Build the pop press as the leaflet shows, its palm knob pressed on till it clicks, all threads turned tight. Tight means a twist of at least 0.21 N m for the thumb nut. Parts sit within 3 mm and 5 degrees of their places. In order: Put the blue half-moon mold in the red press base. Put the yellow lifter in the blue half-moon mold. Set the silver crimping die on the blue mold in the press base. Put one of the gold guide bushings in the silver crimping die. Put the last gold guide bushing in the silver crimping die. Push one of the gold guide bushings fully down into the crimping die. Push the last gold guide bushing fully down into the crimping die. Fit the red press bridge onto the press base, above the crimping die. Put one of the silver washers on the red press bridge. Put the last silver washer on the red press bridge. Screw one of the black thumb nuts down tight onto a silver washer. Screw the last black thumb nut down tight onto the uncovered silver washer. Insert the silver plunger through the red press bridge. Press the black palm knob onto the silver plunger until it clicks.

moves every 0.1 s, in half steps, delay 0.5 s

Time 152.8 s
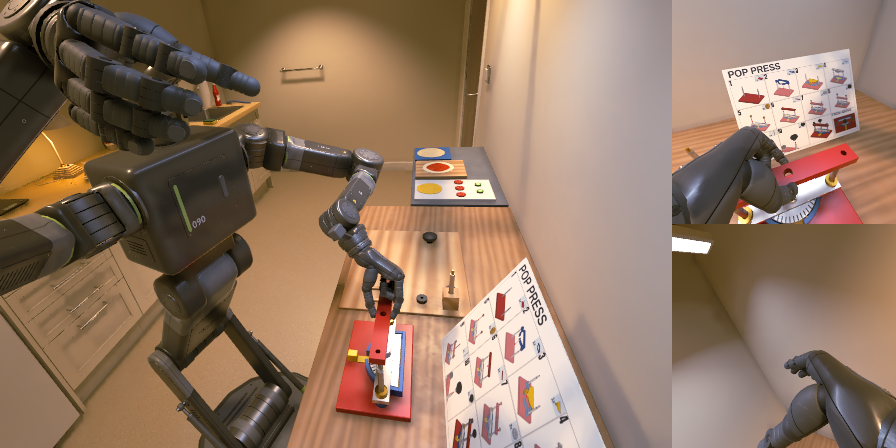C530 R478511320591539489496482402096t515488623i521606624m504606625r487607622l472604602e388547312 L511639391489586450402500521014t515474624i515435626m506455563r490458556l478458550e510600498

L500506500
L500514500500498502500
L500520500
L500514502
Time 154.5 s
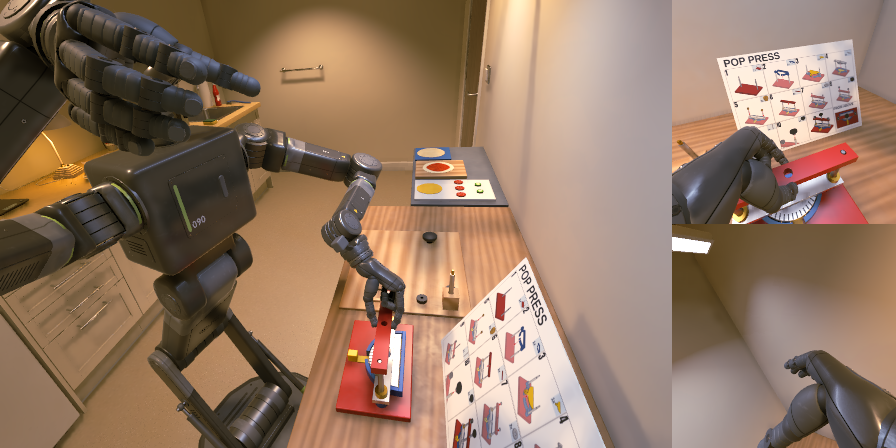C530 R478511320591539489496482402096t515488623i521606624m504606625r487607622l472604602e388547312 L511647391489586450402499521014t515474624i515435626m506455563r490458556l478458550e508604498

Lt500499500i500501500
Lt500501500i500499500
Lt500501500i500498500
Lt500502500i500498500
Lt500502500i500498500
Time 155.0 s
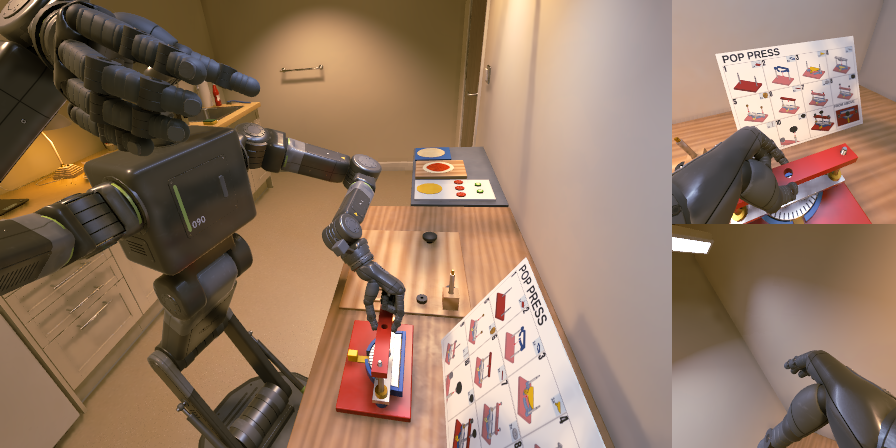C530 R477511320591539489496482402096t515488623i521606624m504606625r487607622l472604602e388547312 L511649391489586449402499521014t515474624i515435626m506455563r490458556l478458550e508605499

Lt500508499i500491499m500502503r500500503l500501503
Lt500507500m500501506r500501504
Lt500504500m500500507r500503505l501502506
Lm500500506r500501505l501501503
Lm500500505r500500504l501502503
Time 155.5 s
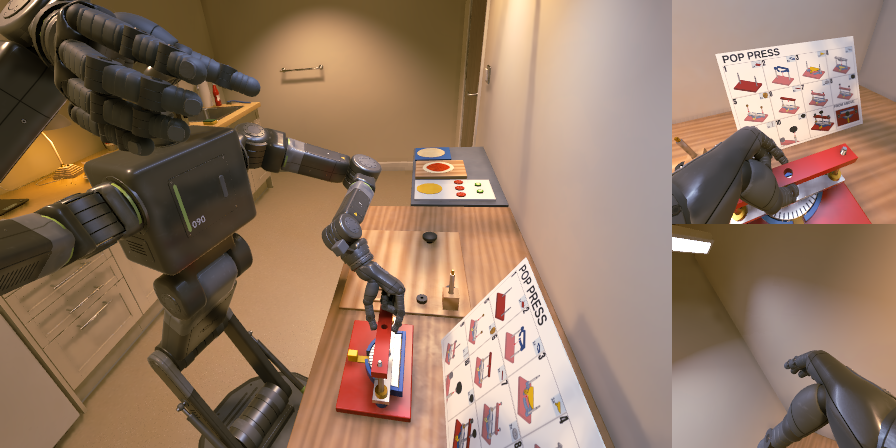C530 R478511320591539489496482402096t515488623i521606624m504606625r487607622l472604602e388547312 L511649391489586449402499521019t515477625i515432626m506455563r490458556l478458550e507605498

Lm500500504r500499503l501501503
L500492502r500500502
L500484502m500500501r500500502
L500472502l500500501
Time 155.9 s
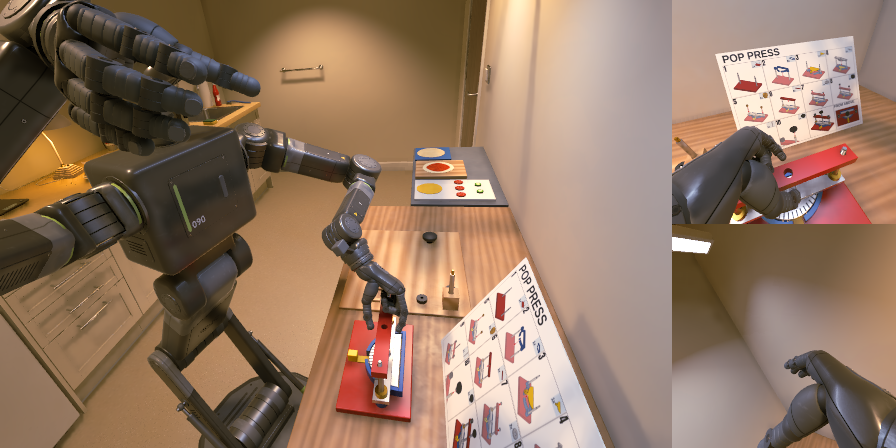C530 R478511320591539489496482402096t515488623i521606624m504606625r487607622l472604602e388547312 L511649391489586449402499521029t514484624i515424625m506456569r490460561l478460555e507605498

L498458502e510476498
L498458502e510476498
Le506484500
hold
